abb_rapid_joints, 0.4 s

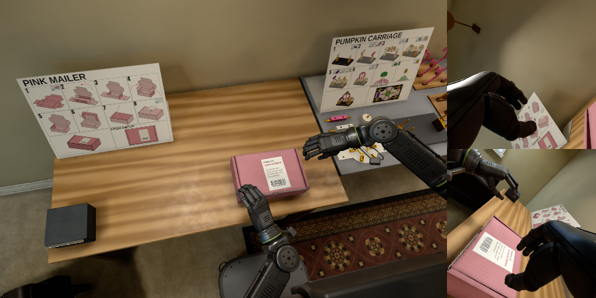R joints 22 44 -34 104 91 -63 -57, 437 -107 179, 3 26 -97, 12 96 26, 38, tips 12 14 105, 17 65 106, 3 64 105, -10 65 102, -23 67 92. L joints -21 16 -46 112 76 66 -95, 367 129 166, 79 37 -49, -53 1 -85, 27, tips 13 -19 104, 18 -59 105, 3 -59 105, -10 -60 102, -23 -62 92. Torso joints 809. Base. Camera 176 286 925, 41 -14 -90, -20 -98 6
T_ROB_R: MoveAbsJ [22.0,44.4,-34.2,104.5,91.1,-62.7,-56.9], vmax, fine, tool0;
T_ROB_R: g_MoveTo 38.2;
T_ROB_R: Set_thumb [12.1,13.9,104.7];
T_ROB_R: Set_index [17.5,65.1,105.7];
T_ROB_R: Set_middle [3.1,64.3,105.2];
T_ROB_R: Set_ring [-10.3,65.0,102.3];
T_ROB_R: Set_little [-22.9,66.6,91.6];
T_ROB_L: MoveAbsJ [-21.2,16.1,-45.7,112.1,75.9,65.8,-95.1], vmax, fine, tool0;
T_ROB_L: g_MoveTo 27.3;
T_ROB_L: Set_thumb [12.7,-19.4,104.4];
T_ROB_L: Set_index [17.5,-59.5,105.2];
T_ROB_L: Set_middle [2.9,-59.1,105.3];
T_ROB_L: Set_ring [-10.2,-59.9,102.2];
T_ROB_L: Set_little [-23.1,-61.8,92.0];
Set_torso [808.7];
Set_base [0.0,0.0,0.0];

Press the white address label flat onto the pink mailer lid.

Stop;
